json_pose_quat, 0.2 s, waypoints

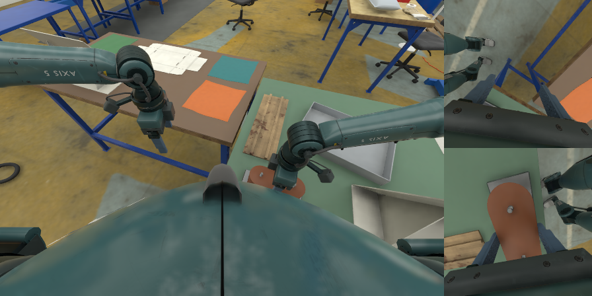R 317 -169 933, 0 1 -100, -93 36 0, 71. L 414 166 1034, 0 0 -100, 100 4 0, 86. Base. Head 0 55. Camera 101 0 1419, 57 0 -82, 0 -100 0
{"right": {"position": [0.317, -0.169, 0.933], "rotation": [0.002, -0.568, 0.823, 0.004], "gripper": 0.071}, "left": {"position": [0.414, 0.166, 1.034], "rotation": [0.001, 0.693, 0.721, 0.001], "gripper": 0.086}, "base": [0.000, 0.000, 0.000], "head": [0.001, 0.960]}

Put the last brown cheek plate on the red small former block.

{"right": {"gripper": 0.067}, "head": [0.001, 0.959]}
